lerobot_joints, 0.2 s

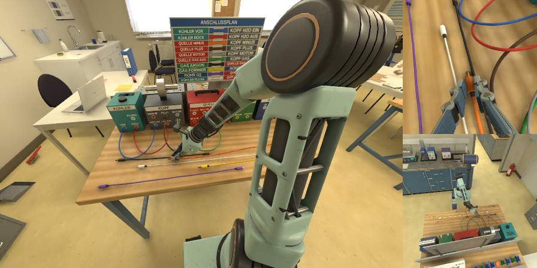R joints 23 17 31 128 50 31 -125, 442 186 29, 18 56 -81, 98 -8 17, 17. Torso joints 253. Base. Head -9 41. Camera 3 122 547, 74 -11 -66, -15 -99 0
{"j1.pos": 23.4, "j2.pos": 17.4, "j3.pos": 31.3, "j4.pos": 128.3, "j5.pos": 50.0, "j6.pos": 31.3, "j7.pos": -125.3, "grip.pos": 12, "t1.pos": 253.0, "forward.pos": 0.0, "left.pos": 0.0, "turn_left.pos": 0.0, "pan.pos": -8.6, "tilt.pos": 41.3}

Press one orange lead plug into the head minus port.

{"j1.pos": 23.4, "j2.pos": 17.4, "j3.pos": 31.3, "j4.pos": 128.3, "j5.pos": 50.0, "j6.pos": 31.3, "j7.pos": -125.3, "grip.pos": 0, "t1.pos": 253.0, "forward.pos": 0.1, "left.pos": 0.0, "turn_left.pos": 0.0, "pan.pos": -8.5, "tilt.pos": 41.3}
